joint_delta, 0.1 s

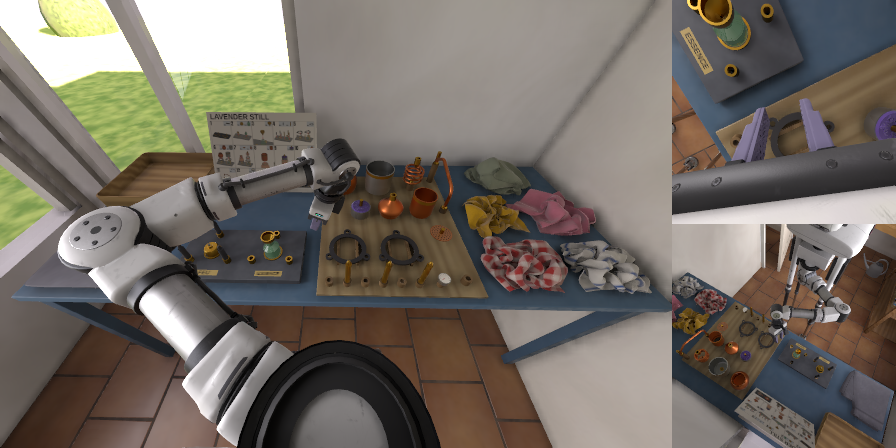R joints -63 99 83 124 -83 -99 42, 680 65 158, 19 27 -94, 97 -22 14, 36. Torso joints 578. Base. Camera 249 2 609, 68 2 -74, 3 -100 0

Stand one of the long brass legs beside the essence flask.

R502492478519412505420500 B500500500
